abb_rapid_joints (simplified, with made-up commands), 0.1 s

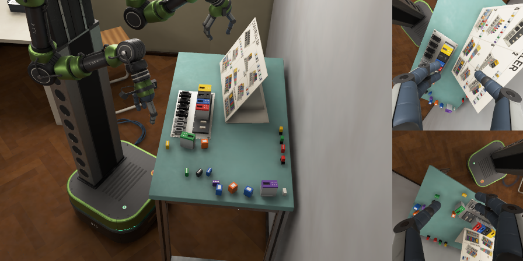R joints -22 -14 131 -28 -87 -139, 393 -151 270, 0 0 -100, -91 43 0, 64, tips 0 -41 145, 12 40 146, -12 40 146. L joints 9 -6 136 -27 -98 -147, 403 324 340, 0 0 -100, 59 81 0, 63, tips 0 41 145, 12 -40 146, -12 -40 146. Torso joints 827. Base. Camera 1104 -943 1303, -37 58 -73, 84 54 1
T_ROB_R: MoveAbsJ [-21.7,-14.3,130.7,-27.8,-87.0,-139.0], v10, fine, tool0;
T_ROB_R: g_MoveTo 64.0;
T_ROB_R: Set_thumb [0.0,-41.0,145.1];
T_ROB_R: Set_index [11.5,40.2,146.2];
T_ROB_R: Set_middle [-11.5,40.1,146.3];
T_ROB_L: MoveAbsJ [9.2,-6.1,136.4,-27.3,-98.5,-147.0], v10, fine, tool0;
T_ROB_L: g_MoveTo 63.3;
T_ROB_L: Set_thumb [0.0,40.9,145.2];
T_ROB_L: Set_index [11.5,-39.5,146.5];
T_ROB_L: Set_middle [-11.5,-39.5,146.4];
Set_torso [826.8];
Set_base [0.0,0.0,0.0];

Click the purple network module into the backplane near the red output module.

T_ROB_R: MoveAbsJ [-21.6,-13.7,130.1,-27.7,-87.1,-139.2], v40, fine, tool0;
T_ROB_R: g_MoveTo 63.6;
T_ROB_R: Set_thumb [0.0,-40.9,145.2];
T_ROB_R: Set_index [11.5,39.9,146.1];
T_ROB_R: Set_middle [-11.5,39.8,146.3];
T_ROB_L: MoveAbsJ [9.3,-5.6,135.6,-27.3,-98.4,-147.0], v80, fine, tool0;
T_ROB_L: g_MoveTo 63.4;
T_ROB_L: Set_thumb [0.0,40.8,145.2];
T_ROB_L: Set_index [11.5,-40.3,146.5];
T_ROB_L: Set_middle [-11.5,-40.3,146.4];
Set_base [15.6,5.0,-1.8];
